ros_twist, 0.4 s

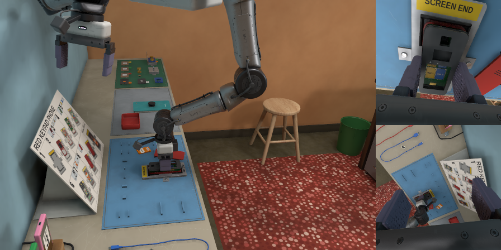R 527 168 517, 20 -3 -98, 52 -84 13, 94. L 188 109 39, 0 0 -100, -70 -71 0, 49. Base. Camera 981 804 771, -71 -53 -48, -61 80 2

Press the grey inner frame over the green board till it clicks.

right_twist: {linear: {x: 0.000, y: 0.000, z: 0.000}, angular: {x: 0.00, y: 0.00, z: 0.00}}
right_gripper: {position: 0.094}
left_twist: {linear: {x: 0.004, y: -0.001, z: -0.010}, angular: {x: 0.00, y: 0.00, z: 0.00}}
left_gripper: {position: 0.045}
cmd_vel: {linear: {x: 0.000, y: 0.000}, angular: {z: 0.000}}
